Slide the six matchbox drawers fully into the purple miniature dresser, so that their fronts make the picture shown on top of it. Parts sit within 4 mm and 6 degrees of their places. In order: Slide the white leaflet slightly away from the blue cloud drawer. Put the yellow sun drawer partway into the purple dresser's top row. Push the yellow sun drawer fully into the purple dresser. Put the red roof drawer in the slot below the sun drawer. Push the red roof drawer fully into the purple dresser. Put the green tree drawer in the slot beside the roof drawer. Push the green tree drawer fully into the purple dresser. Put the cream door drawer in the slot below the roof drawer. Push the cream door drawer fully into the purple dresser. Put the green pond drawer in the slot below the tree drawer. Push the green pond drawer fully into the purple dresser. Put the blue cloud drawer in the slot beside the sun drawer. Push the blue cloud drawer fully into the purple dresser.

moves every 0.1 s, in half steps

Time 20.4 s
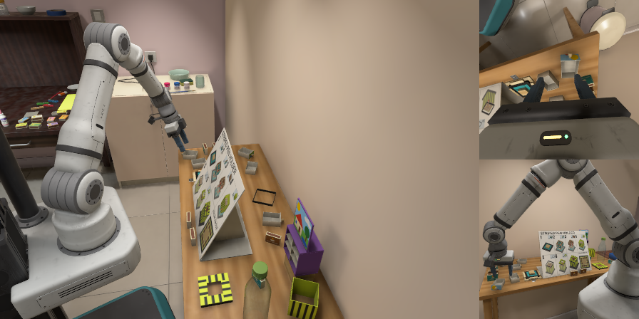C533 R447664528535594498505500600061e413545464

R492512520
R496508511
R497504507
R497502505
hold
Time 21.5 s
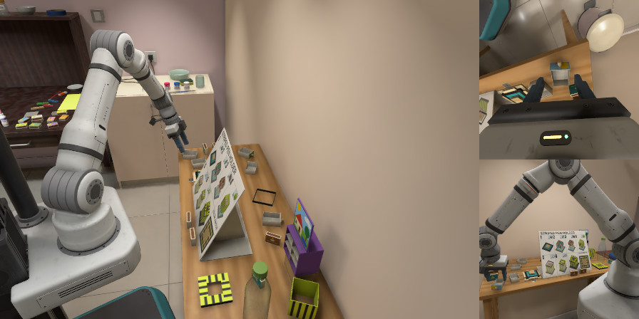C533 R447669534534594497509500600061e413551470

R515544503
R515536501
R508522500
R504510499
hold
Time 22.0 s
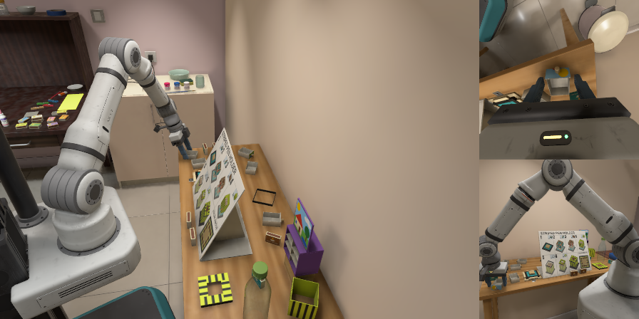C533 R449677534534594497509500600061e415555474

R502500498
hold
R500500500
R498500500500502500497
hold
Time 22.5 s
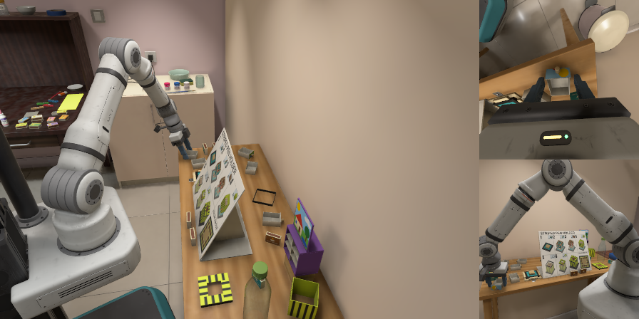C533 R449677534534594497510500599058e416556474

R500498500500500500497
hold
R500500500500500500497
hold
R500500500500500500497
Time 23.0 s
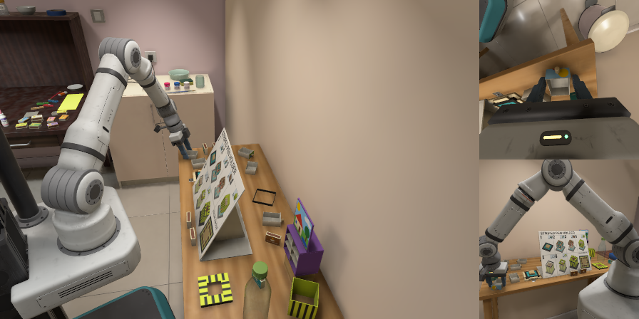C533 R450677534534594496510500599050e416556474

hold
R500498500500500500497
hold
R500500500500500500497
hold
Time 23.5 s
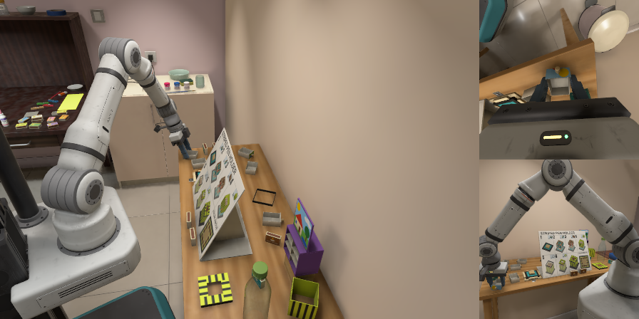C533 R450677534534594496510500599044e416556474

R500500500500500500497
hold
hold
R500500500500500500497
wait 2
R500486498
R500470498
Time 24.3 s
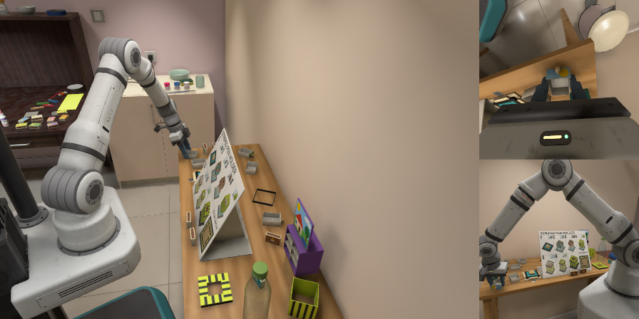C533 R450676534534594496510500600041e415555474

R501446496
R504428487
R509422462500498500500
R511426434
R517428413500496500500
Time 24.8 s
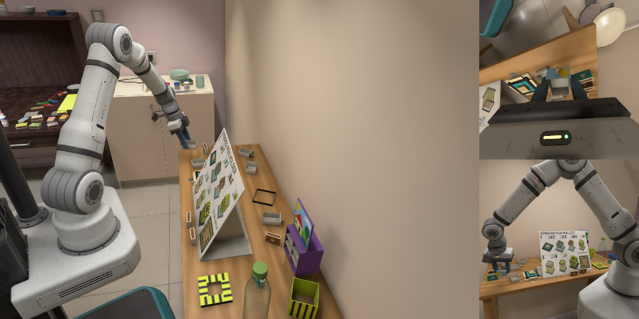C533 R451659526534594497509500600042e414542461

R521430402
R524430397500496500500
R529432398498496500500
R530434396498496500500
R532436396498496502500
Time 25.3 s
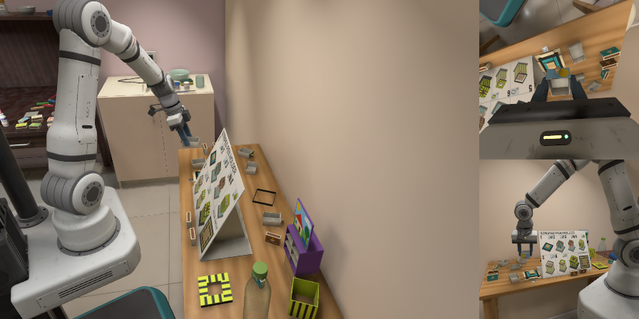C533 R458640498534594499505500600041e412526433

R534438395498496502500
R538440396500496502500
R543442398500496500500
R544444395498496500500
R547448397498494502500
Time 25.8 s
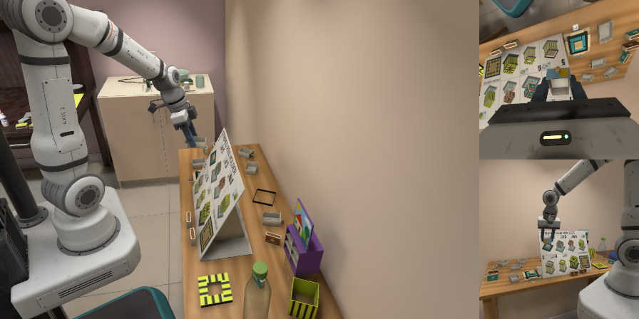C533 R468624470532595500500499600041e404520406

R551450396498494502500
R555452395498496502500
R556456395498496502500
R561458396498494502500
R565462395498494502500
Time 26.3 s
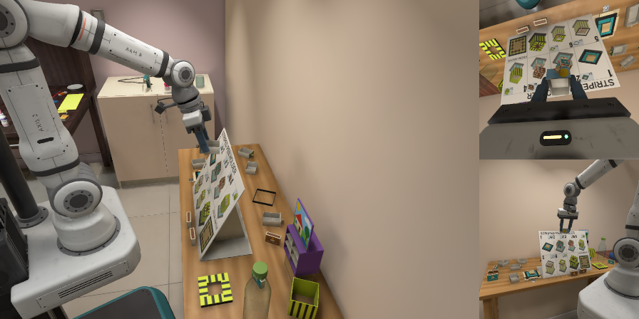C533 R481612441529596502495499600041e393519394

R567466397498494502500
R571470396498494502500
R573474396498494502500
R575482395499494504500
R575494395497492505500
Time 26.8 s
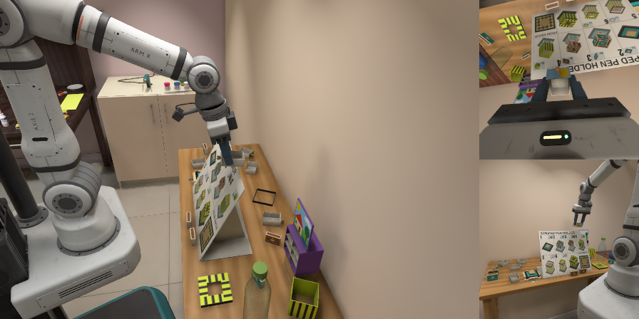C533 R499605413525597504489499599041e398519398

R575506395496492503500
R573524398498494502500
R571546404499494504500
R562574422497496505500
R549598441496496503500
